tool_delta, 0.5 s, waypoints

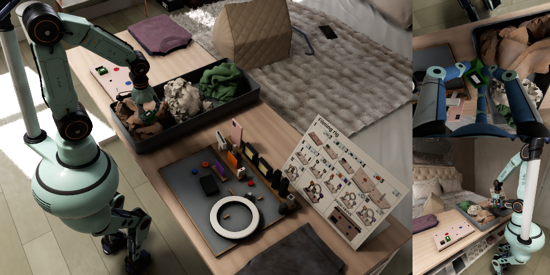R -254 1093 1131, 0 100 -1, 15 1 99, 31, tips 0 -30 146, 7 4 145, -28 17 146. Base. Camera 2098, 0 74 67, 100 1 0

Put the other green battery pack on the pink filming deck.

R628659486499501511486t500515494i484491489m519488492
